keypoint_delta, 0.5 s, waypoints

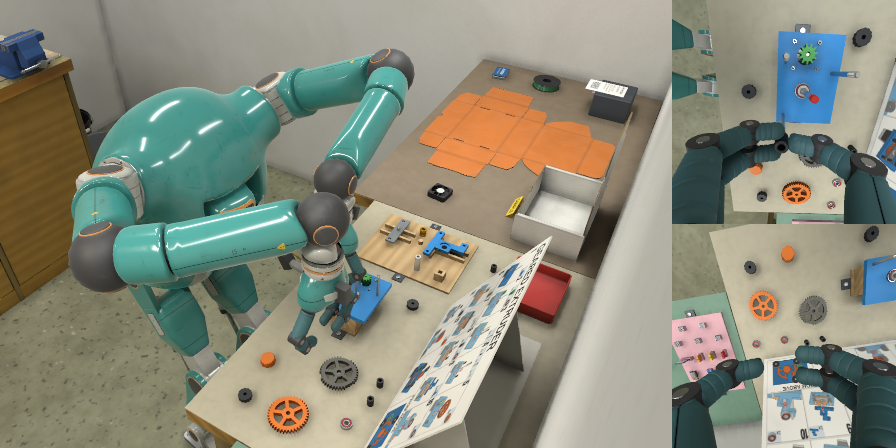R -17 728 611, -1 100 1, 61 0 79, 28, tips 0 -27 130, 12 18 131, -12 18 131. L 2 812 816, 0 100 0, 85 0 -52, 3, tips 0 12 129, 12 -8 130, -12 -10 130. Base. Camera 1783, 0 64 77, 100 -1 0

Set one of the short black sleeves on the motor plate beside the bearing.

R502502496509500506498500491t500508500i500499500m500499500 L500500500496499502504499498t500499499i500501500m500502500 B500499500
